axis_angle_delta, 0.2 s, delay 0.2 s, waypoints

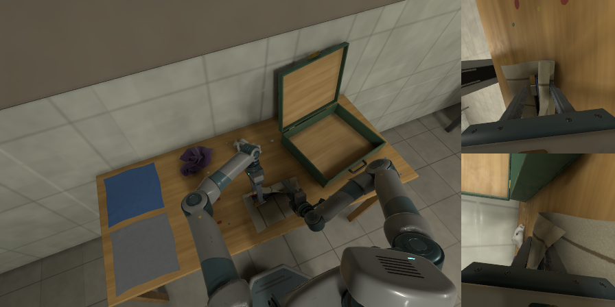R 551 -173 34, 91 0 -42, -42 0 -91, 34. L 548 -24 39, -43 0 -90, 90 0 -43, 57. Base. Camera 139 231 1168, 52 -16 -84, -36 -93 -4

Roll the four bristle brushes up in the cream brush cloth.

right position: 0.0 0.0 0.0; gripper: 2.8
left position: -0.4 0.1 -0.7; rotation: 0.87 -0.49 -0.07 0.2; gripper: 5.8
base: 0.0 0.0 0.0
